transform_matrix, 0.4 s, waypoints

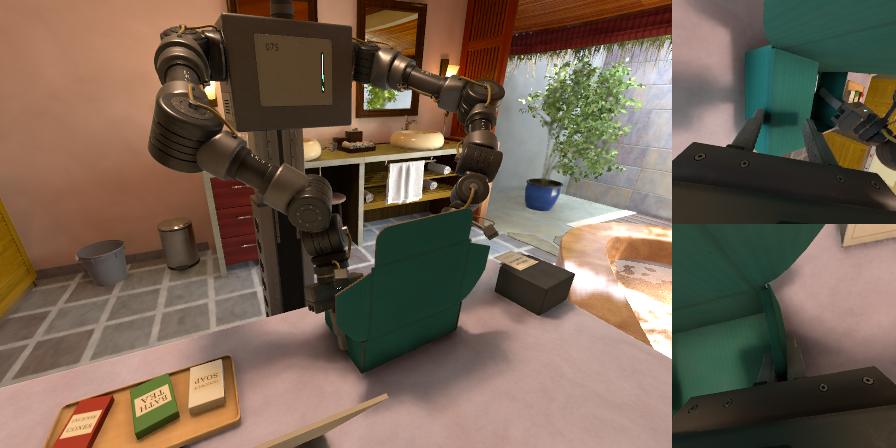R 600 -110 25, 45 -1 -89, -1 -100 0, 9. L 573 109 93, 15 -65 -75, -15 -76 63, 54. Base. Camera 983 -332 455, -82 43 -39, 47 88 -1
right matrix: 0.892 -0.014 0.451 0.600 -0.011 -1.000 -0.009 -0.110 0.451 0.003 -0.892 0.025; gripper: 0.009
left matrix: 0.978 -0.146 0.151 0.573 -0.013 -0.760 -0.649 0.109 0.209 0.633 -0.745 0.093; gripper: 0.054
base: 0.000 0.000 0.000

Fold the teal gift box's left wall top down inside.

right matrix: 0.887 -0.027 0.461 0.600 -0.023 -1.000 -0.013 -0.109 0.461 0.001 -0.887 0.019; gripper: 0.006
left matrix: 0.978 -0.141 0.153 0.574 -0.012 -0.771 -0.637 0.110 0.208 0.621 -0.755 0.091; gripper: 0.049
base: 0.000 0.000 0.001
